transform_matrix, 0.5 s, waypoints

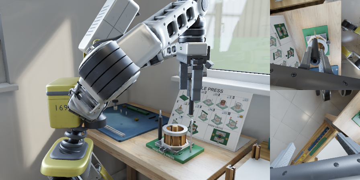R 330 -301 404, 0 0 -100, 0 100 0, 110. L 449 76 300, 0 0 -100, -95 -30 0, 19. Base. Camera 173 -864 535, 3 97 -22, 100 -3 -2
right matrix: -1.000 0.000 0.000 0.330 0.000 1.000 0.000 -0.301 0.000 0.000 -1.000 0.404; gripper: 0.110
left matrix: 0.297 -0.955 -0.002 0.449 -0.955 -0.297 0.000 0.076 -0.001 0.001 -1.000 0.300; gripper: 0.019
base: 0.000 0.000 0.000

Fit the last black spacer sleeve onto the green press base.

left matrix: 0.296 -0.955 0.000 0.452 -0.955 -0.296 -0.003 0.069 0.003 0.001 -1.000 0.184; gripper: 0.000
